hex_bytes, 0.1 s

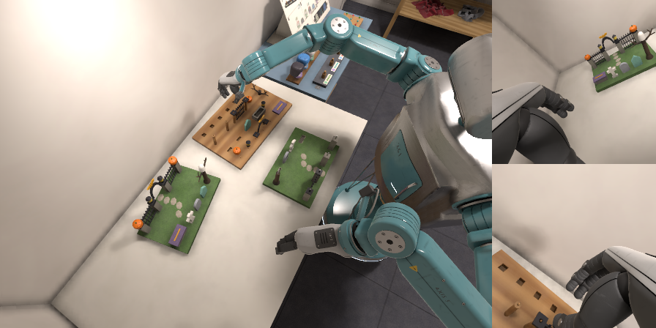R -76 752 663, 0 100 0, -80 0 60, 34, tips 15 22 124, 21 71 125, 4 71 125. L 124 618 101, 0 100 0, 100 0 6, 96, tips 15 12 123, 21 -106 124, 4 -106 125. Base. Camera 941, -2 89 45, 100 2 0

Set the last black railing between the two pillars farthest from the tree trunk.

800800800800800800A4E80080080080080080080080080080080080080080080000080080080080080080080080080077271E81A
